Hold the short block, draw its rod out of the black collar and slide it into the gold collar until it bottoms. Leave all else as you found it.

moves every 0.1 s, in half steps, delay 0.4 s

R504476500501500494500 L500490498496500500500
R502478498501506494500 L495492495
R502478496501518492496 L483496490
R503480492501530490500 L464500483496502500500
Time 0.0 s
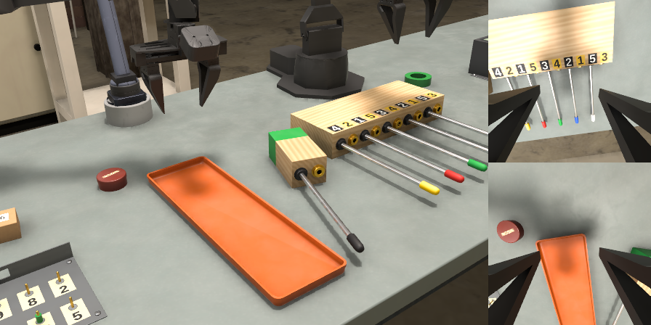C528 R472581449498600500588502547066 L574564477500600501588500547066

R502476486501540488496 L440506476496504500500
R502468480500546486500 L421512470498506500500
R501464474500548484496 L408518464498506500500
R501466474500548484500 L400524459498506500500
R501468474500548484496 L399526455498506500500
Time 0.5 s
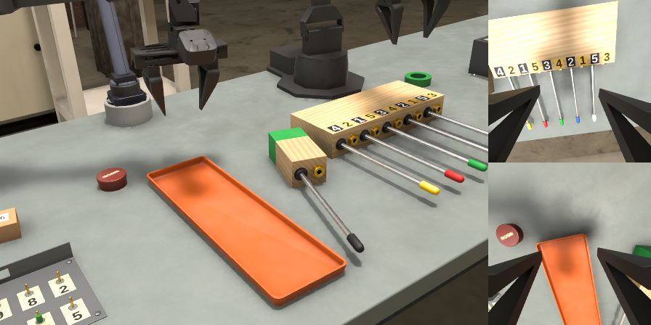C528 R472583449498600500592502540062 L572564476499600501588500547066

R503468474500548486500 L399530457498506502500
R503468474500548486497 L399536457
R503470472500548484500 L401538455496504501500
R504470470500550484496 L401540451496504501500
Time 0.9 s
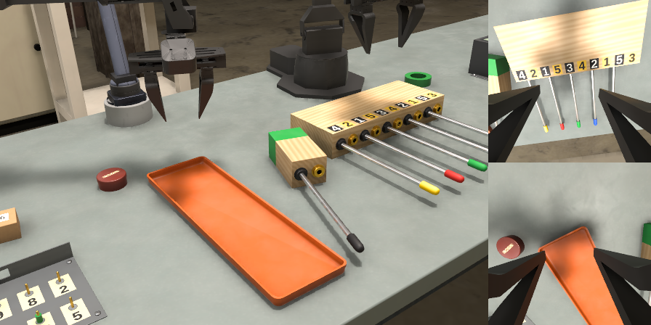C528 R472585446501600500599500515054 L559567472500600501589500545066

R504470470500550484500 L403538452496506501500
R503472472500548486496 L407538450
R503472476500548486500 L417538453496506501500
R502476480500548484497 L425538456
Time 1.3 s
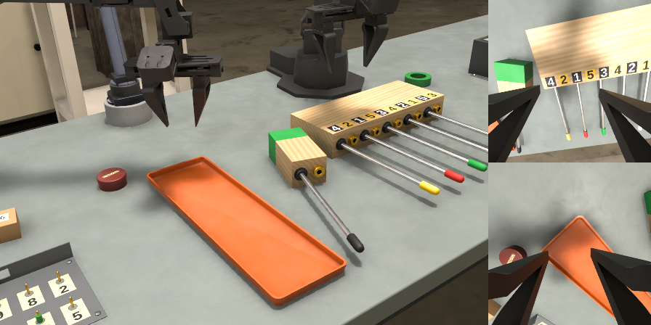C528 R472587442503600499599497487047 L543574466499600502590500543066

R502476482500548484500 L438536464494504501500
R504474482498548484500 L447536469494504501500
R504472482498548486500 L457534474494504503500
R506470483498548486497 L467532478496504503500
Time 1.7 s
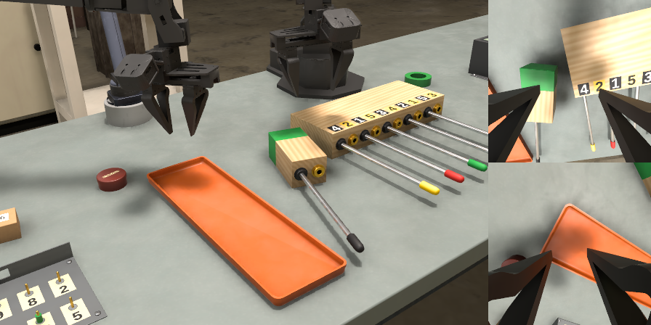C528 R472589439506600497591494459039 L528582460499600502591500540066

R506470487500546486500 L476526481
R507470489500544486500 L486520484496502501500
R507468491500536486500 L490510487
R507466491500528486500
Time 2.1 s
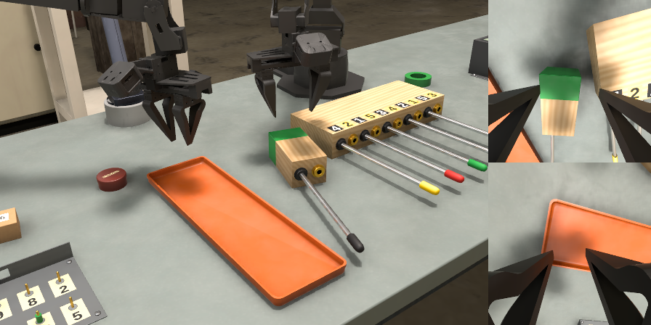C528 R471591436508600494576490436036 L520589457499600502593500538066

R507466493500518488500
R507462495
hold
L499494494
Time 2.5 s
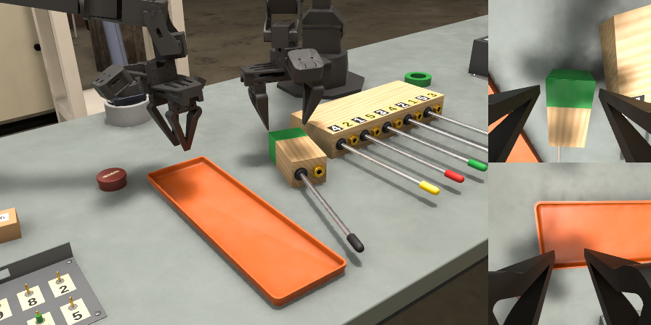C528 R471593435509599492557488419033 L517594455498600502593501537066

hold
L502494486
L505492474498498502500
L510502471
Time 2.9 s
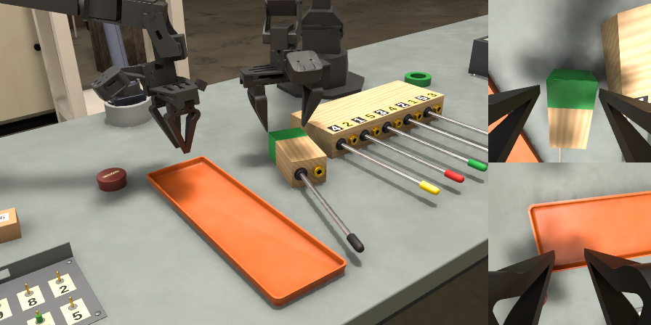C528 R472593435510599491550487415033 L517595455498600501593501537066

L511516477
L506532487498498500500
L499538490
L497534494
L497520496
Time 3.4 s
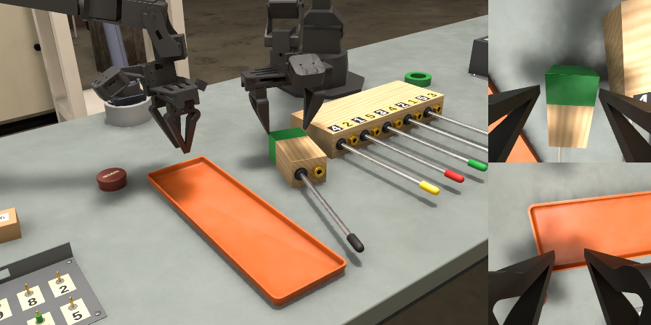C528 R472593435510599491550487415033 L518596453498600502593501537066

hold
L498500498498500500467
hold
hold
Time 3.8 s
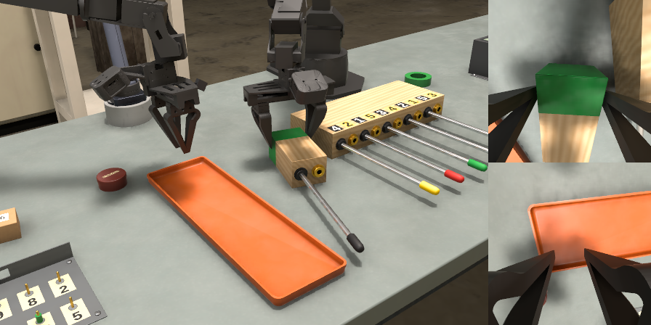C528 R472593435510599491550487415033 L518602452498600502593501538066

hold
L498496498498500502490
L498502500500500500490
L500510502502500500490
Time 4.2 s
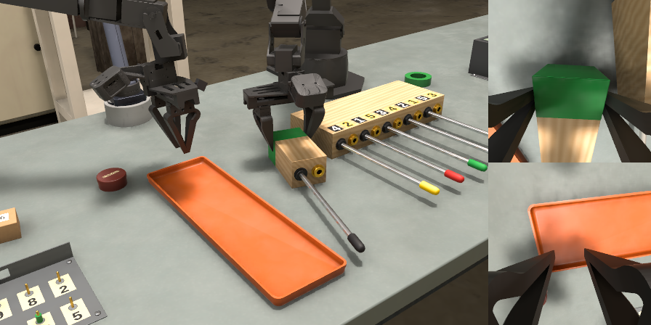C528 R472593435510599491550487415033 L518602452498600502593501538060

L500512502
hold
L500514504
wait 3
L500514504502504500500
L498514504502510500500
L498516504502518500500
L498516504502528502500
L495514505502540502500
L495514505502544502500
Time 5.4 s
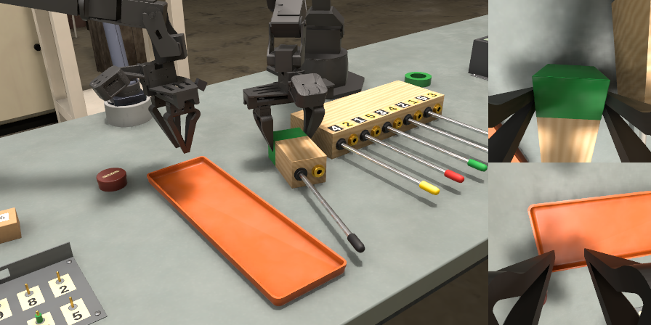C528 R472593435510599491550487415033 L518602452498600502593501538060

L497514508502546502500
L497514508502550502500
L497514508502550502500
L497516508502550502500
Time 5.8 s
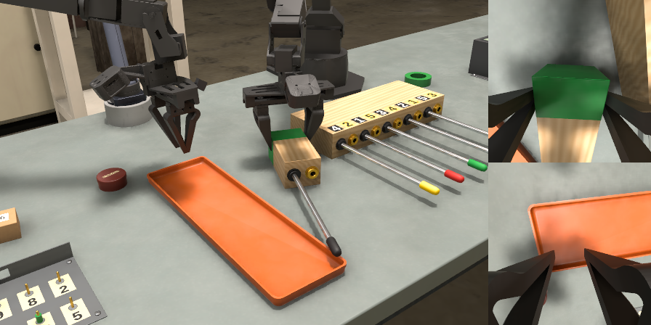C528 R472593435510599491550487415033 L518603451497600501597502526060

L499516508502550502500
L501516510502550502500
L501514510502550502500
L500514512504550502500
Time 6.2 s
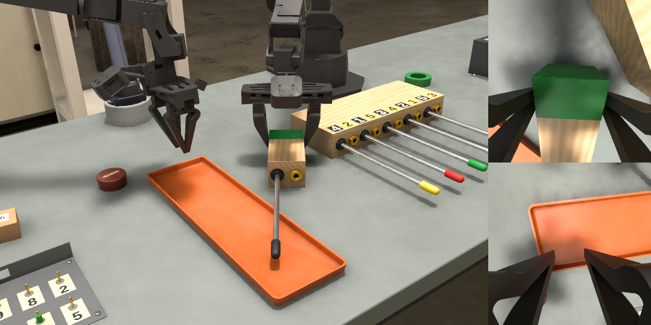C528 R472593435510599491550487415033 L517603451496600501600504500060

L502514512504550502500
L504514513504550502500
R508470497499500492500 L504514513504550502500
R510480497501498492500 L506514513504550502500
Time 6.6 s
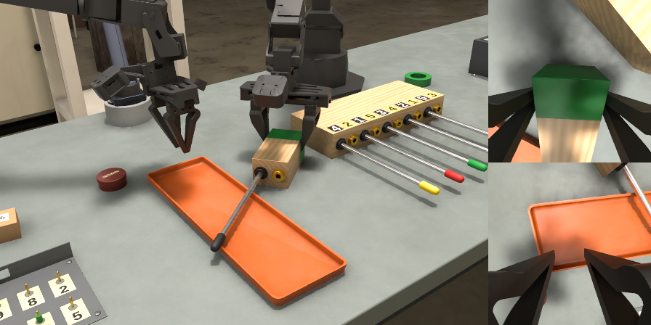C528 R472593435510599491550487415033 L516603451495600501597505474060

R514488498501496492500 L506514513504548500500
R519498496503494492500 L507514511504546500500
R519504494503494494500 L507514511504542500500
R519506492503494494500 L507514511504536500500
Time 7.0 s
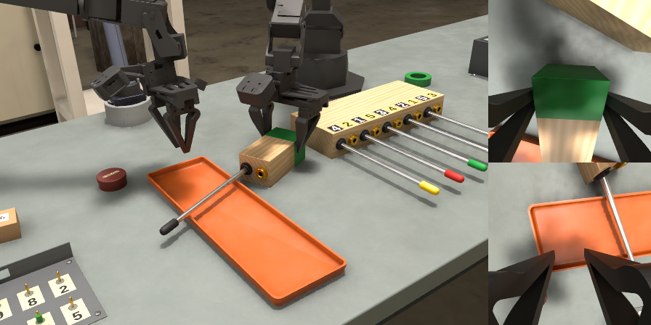C528 R472593434510599491550487415033 L515603452493600502586507450060

R519498492 L507514509504530500500
R519490494501498492500 L507514509504524500500
R517486496501498492500
hold
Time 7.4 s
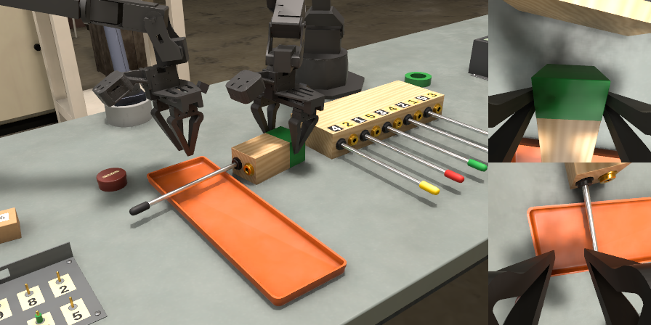C528 R473595434511599492553488416033 L515603452492600503572507431060

hold
hold
R511486493501500494497 L503514506504506500500
R511488489501500494495 L501514506504502502500
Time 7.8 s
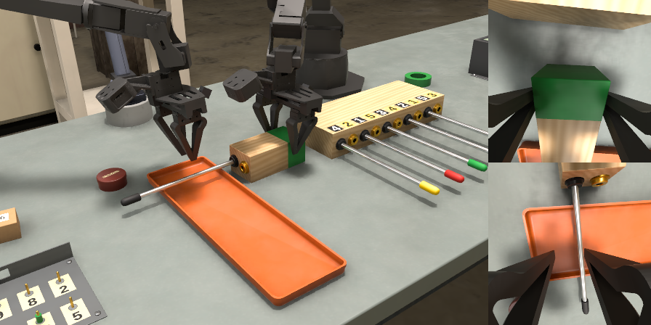C528 R474597434512599493554488417033 L515603452492600503566508425060

R517490480501498494500
R519494474
R521500474501496494500
R521506480501496494495
R516512488500496496500
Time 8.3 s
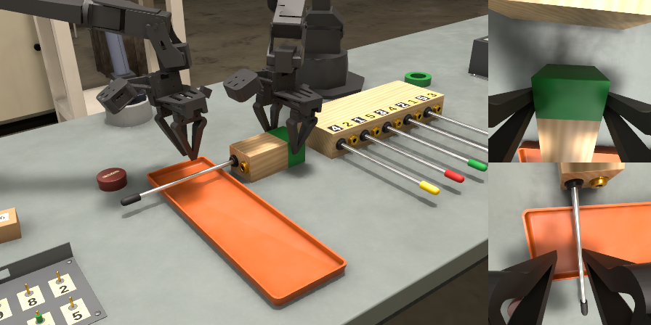C528 R474597434513599494555488417028 L515603452492600503566508425060

R511518493500496496500
R508514497
R506508497500498496500
hold
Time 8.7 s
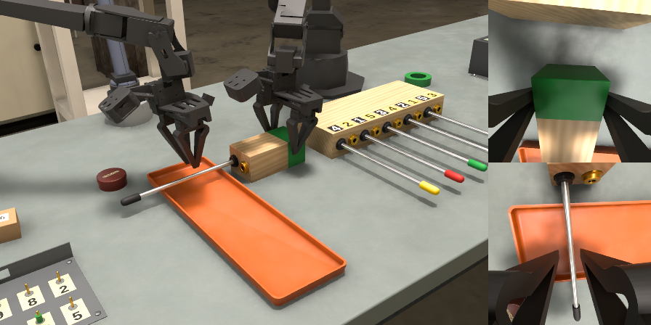C528 R476599430513599494557488418023 L515603452491600503566508425060

R502498496
hold
R504494499500500498490
hold
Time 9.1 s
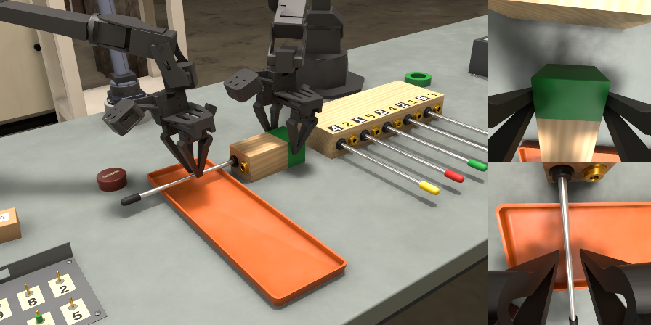C528 R477603430513599494558488419023 L515603452491600503566508425060

hold
hold
R504488499500500496487
hold
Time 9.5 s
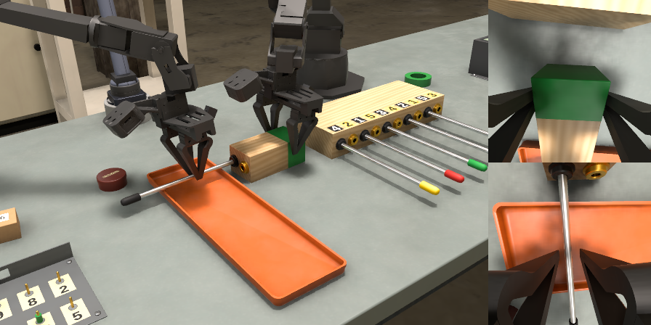C528 R476604430513599494558488420019 L515603452491600503566508425060

hold
hold
hold
hold
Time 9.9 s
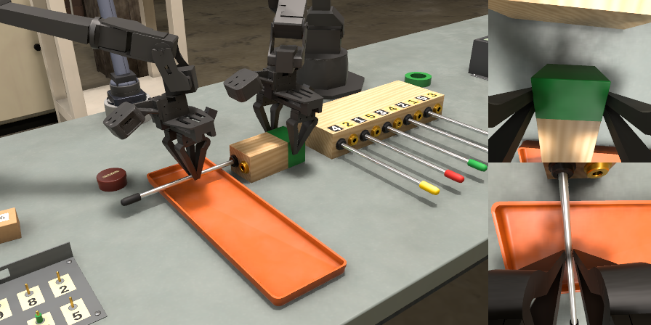C528 R476604430513599495558488420008 L515603452491600503566508425060

R499474490499502494500
R490460483499502492500
R475458471
R461456459
R451458454499504492500
R450458451
R451458454
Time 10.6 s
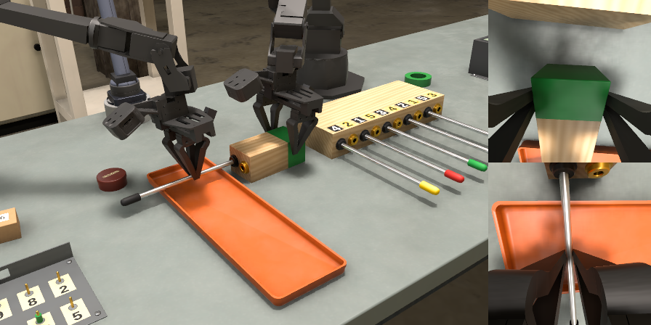C528 R476604430513599495558488420007 L515603452491600503566509425060

R457458456
R461460461
R466462464
R468464466
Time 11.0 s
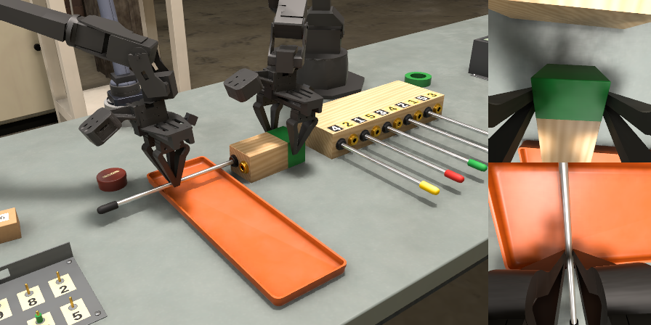C528 R467604424512599494558488419007 L515603452491600503566509425060

R468464464
R469464462
R474468463
R489474462499502492500
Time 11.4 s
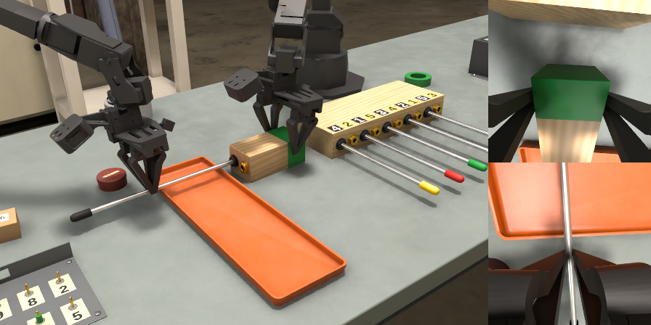C528 R460604419512599495557488419007 L515603452491600503565509425060

R503482460499500494500
R521480458
R535480462499500494500
R535484474
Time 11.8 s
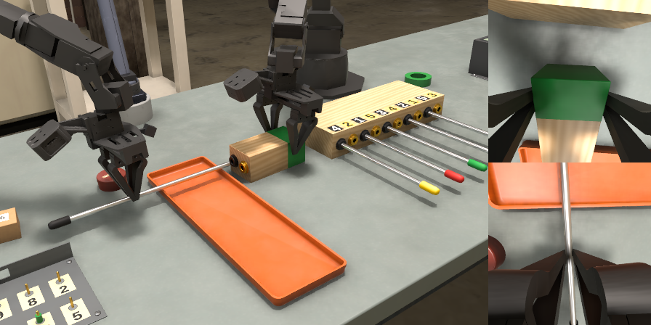C528 R454604414512599494557488419007 L515603452491600503565509425060

R528484487
hold
hold
hold
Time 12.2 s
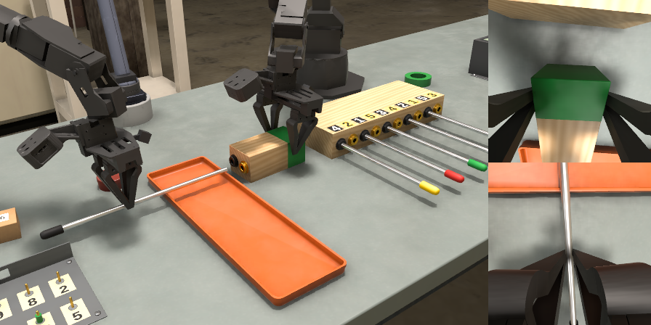C528 R454604408513599494557488419007 L515603452491600503565509425060

hold
R514484498499498494500
R516486498
R518486500
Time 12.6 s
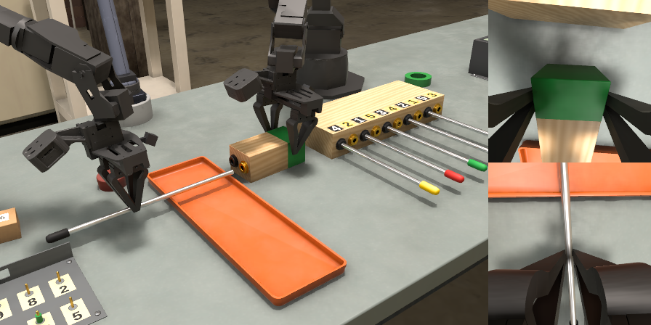C528 R456604407513599494557488419007 L515603452491600503565509425060

R522486505
R523484507
R525482509
R525482509
R523482507
hold
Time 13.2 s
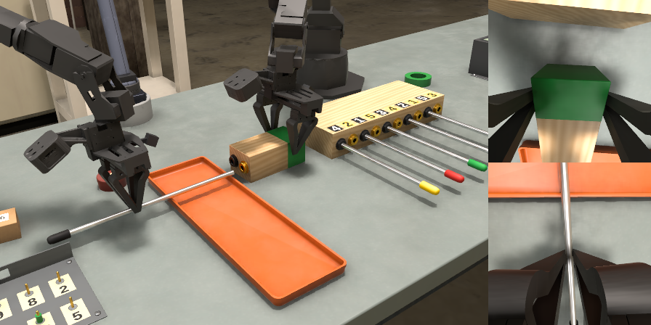C528 R456604407513599494558488419007 L515603452491600503565509425060

hold
hold
hold
R512482501
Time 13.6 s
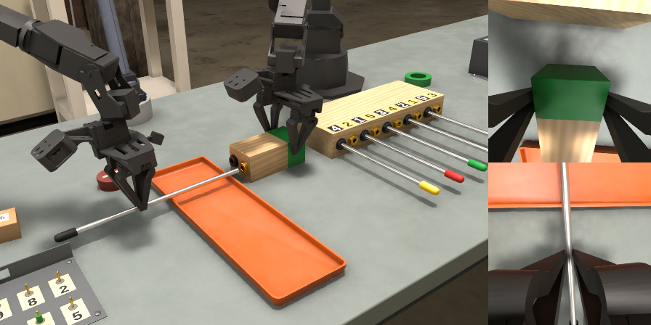C528 R458604408514599494558487419007 L515603452491600503565509425060

R514482504
R515482506
R517482508
R519482508
R519482508
R521484509
R523484509
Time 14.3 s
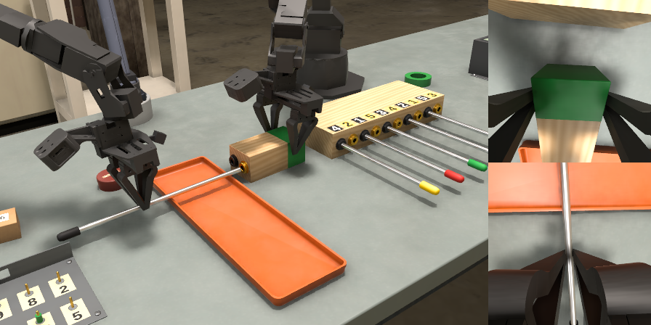C528 R459604409514599494558487419007 L515603452491600503565509425060

hold
R518482504
hold
hold
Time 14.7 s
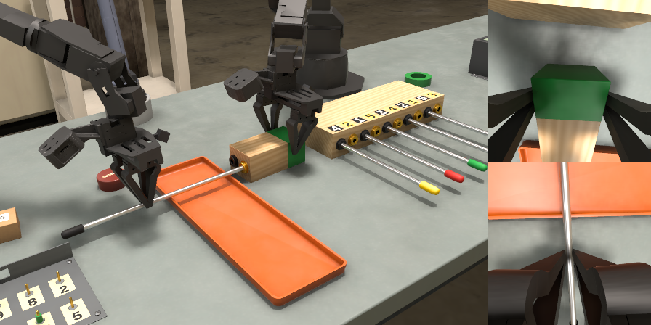C528 R460604410514599494558487419007 L515603452491600503565509425060

R514476504
R517474506499498496500
R525476513
R530480518
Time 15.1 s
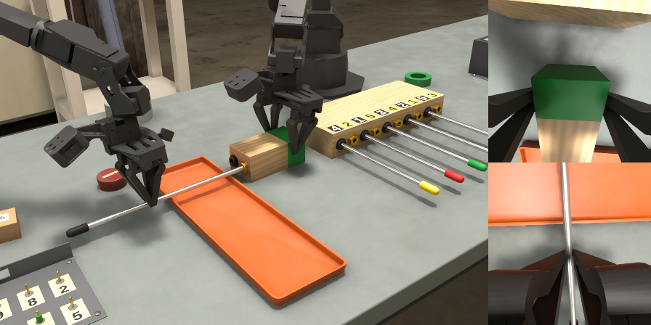C528 R462604411514599494558488419007 L515603452491600503565509425060

R537482525
R543482528
R548482534
R552482537
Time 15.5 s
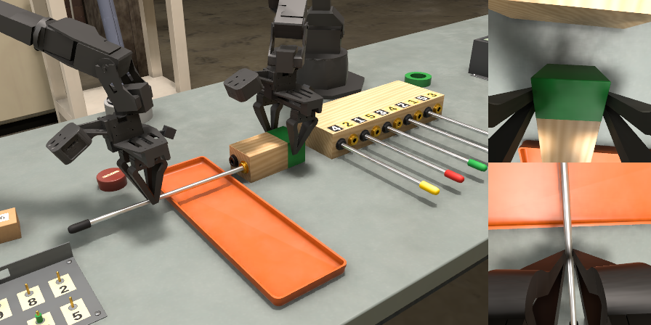C528 R462603411513599494558488419007 L515603452491600503565509425060

R556482539
R560482540500498496500
R560482540
R560482538
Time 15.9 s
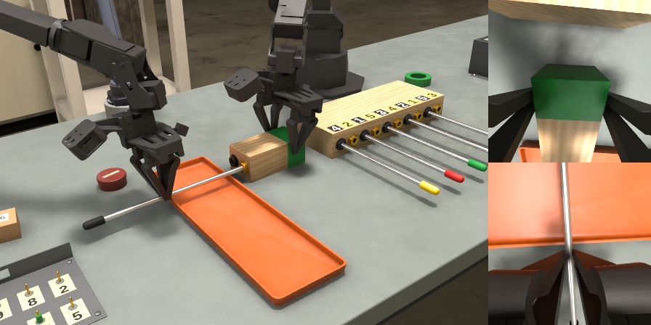C528 R467604414513599494558488419007 L515603452491600503565509425060

R556482533
R553480529
R543480524499498494500
R534480516
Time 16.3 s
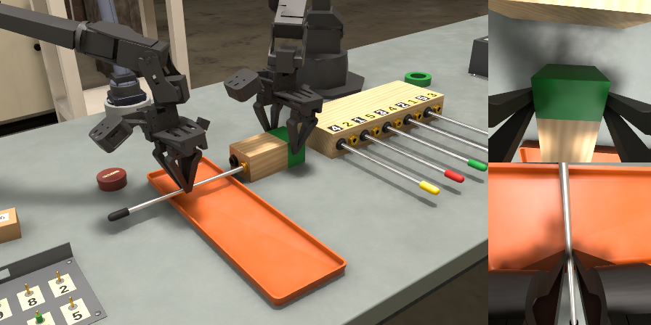C528 R475604420513599495558488420007 L515603452491600503565509425060

R527480513
hold
hold
hold
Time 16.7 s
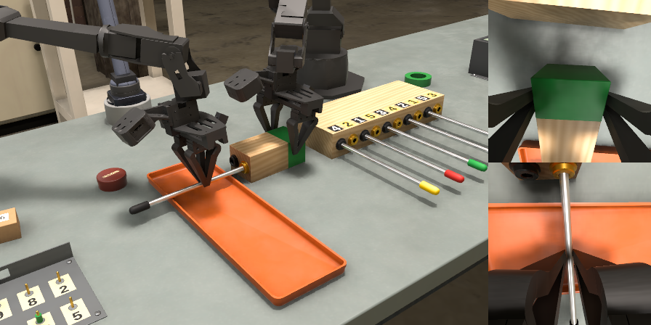C528 R481604424512599495559488420007 L515603452491600503566509425060

R515478510501498494513 L491512507504502502500
R512478503500498496519 L487512506504500502500
R510478501
hold
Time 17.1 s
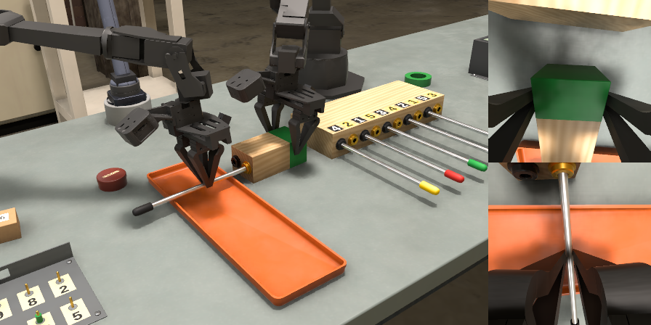C528 R482604423512599494559488420007 L516603452491600503567509426060

R506482497
R506478497499500496508
R507458495499500494500
R505434495499498492500
